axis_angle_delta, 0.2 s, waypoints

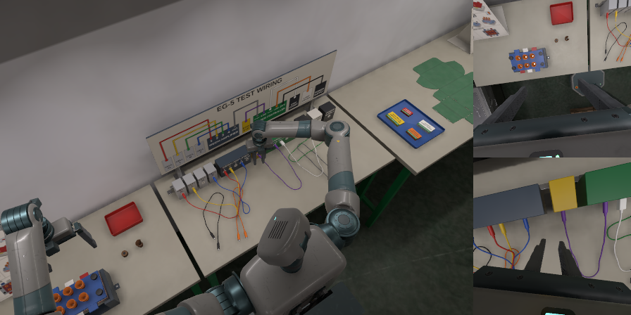R 648 -297 100, 0 0 -100, -34 -94 0, 32. L 428 551 542, 0 0 -100, 0 -100 0, 128. Base. Camera -138 263 1513, 50 -28 -82, -53 -85 -4

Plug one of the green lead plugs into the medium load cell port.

right position: -0.5 -7.3 0.2; rotation: -0.03 0.02 -1.00 8.5; gripper: 3.4
left position: 0.0 -0.1 0.0; rotation: 1.00 -0.08 0.04 0.2
base: 0.0 0.0 0.0
